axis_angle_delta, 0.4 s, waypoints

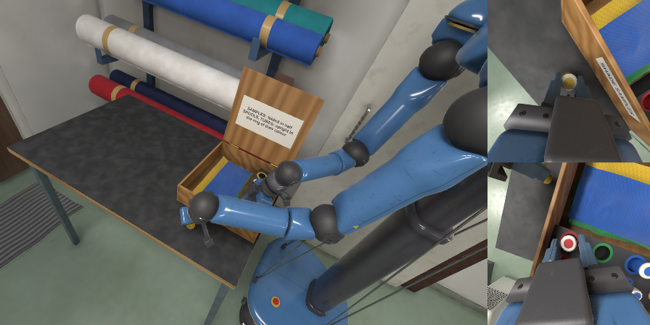R 412 191 84, 38 22 -90, 51 -86 1, 38. L 541 310 49, 30 -28 -91, -69 -72 0, 29. Base. Camera 323 699 753, 19 -72 -67, -87 -44 22

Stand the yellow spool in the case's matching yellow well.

right position: -1.0 -1.6 3.2
left position: -0.1 0.0 2.3; rotation: 0.38 -0.92 -0.07 0.1; gripper: 2.6
base: 0.0 0.0 0.0
